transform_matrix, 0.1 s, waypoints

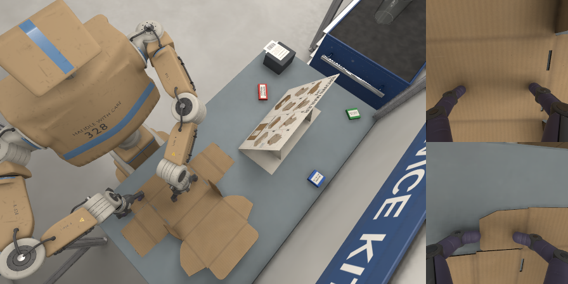R 272 -182 1, 0 13 -99, 3 99 13, 45, tips 0 -31 129, 0 30 130. L 388 10 17, 0 -1 -100, 2 100 -1, 103, tips 0 60 146, 0 -60 147. Base. Camera 601 -29 1049, -25 26 -93, 73 68 -1
right matrix: -1.000 0.028 0.002 0.272 0.028 0.991 0.134 -0.182 0.001 0.134 -0.991 0.001; gripper: 0.045; thumb: 0.000 -0.031 0.129; index: 0.000 0.030 0.130
left matrix: -1.000 0.024 -0.001 0.388 0.024 1.000 -0.009 0.010 0.001 -0.009 -1.000 0.017; gripper: 0.103; thumb: 0.000 0.060 0.146; index: 0.000 -0.060 0.147
base: 0.000 0.000 0.000

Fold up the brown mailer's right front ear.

right matrix: -0.999 0.030 0.013 0.273 0.032 0.990 0.136 -0.175 -0.009 0.136 -0.991 0.020; gripper: 0.046; thumb: 0.000 -0.031 0.130; index: 0.000 0.031 0.130
left matrix: -1.000 0.022 -0.003 0.387 0.022 1.000 0.002 0.011 0.003 0.002 -1.000 0.006; gripper: 0.104; thumb: 0.000 0.056 0.147; index: 0.000 -0.064 0.147
